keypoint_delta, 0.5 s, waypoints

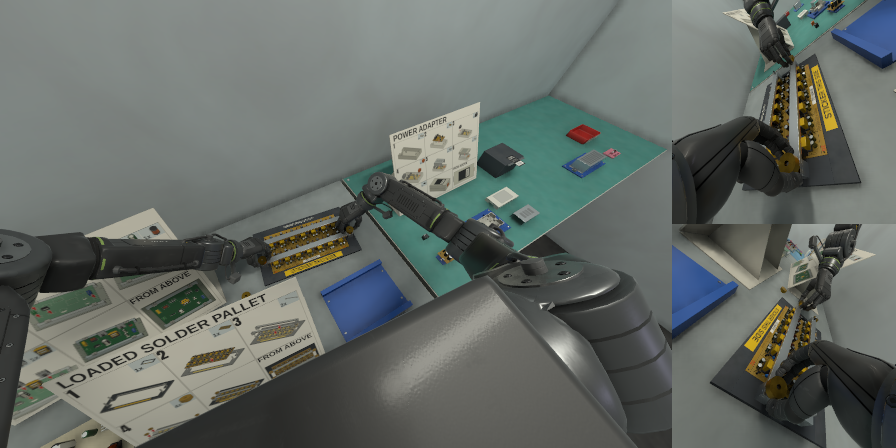R 46 650 424, -1 100 0, -96 -1 -27, 28, tips 13 19 104, 20 59 105, 5 59 105, -8 34 55, -18 33 50. L -233 651 305, 0 100 0, -65 0 -76, 22, tips 14 -21 105, 21 -55 106, 6 -56 106, -9 -35 48, -18 -35 43. Base. Camera 1498, 0 83 56, 100 0 0

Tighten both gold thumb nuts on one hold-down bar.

R501501497479500493521501507t501514497i499495499m500495498r500500497l501500498 L500500498531501476471501526t499507499i500492499m500493499r500500503l500501503 B500500500
